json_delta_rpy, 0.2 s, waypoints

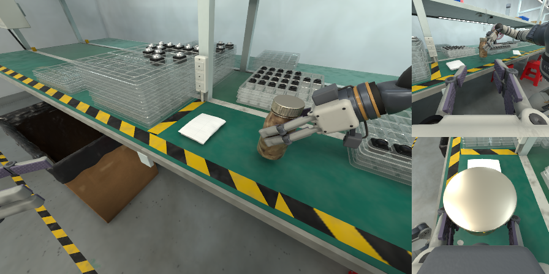R 418 -259 113, 56 49 -67, 66 -75 0, 70. L 368 217 135, 14 -99 0, -99 -14 0, 56. Camera 167 -21 345, 73 -18 -65, -24 -97 0

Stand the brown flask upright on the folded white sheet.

{"right": {"position": {"x": 40.9, "y": 30.4, "z": 2.5}, "rotation": {"roll": -0.1, "pitch": -0.2, "yaw": -0.1}, "grip": 0.50}, "left": {"position": {"x": -0.3, "y": 0.1, "z": 0.0}, "rotation": {"roll": 0.2, "pitch": -0.3, "yaw": 0.6}}}
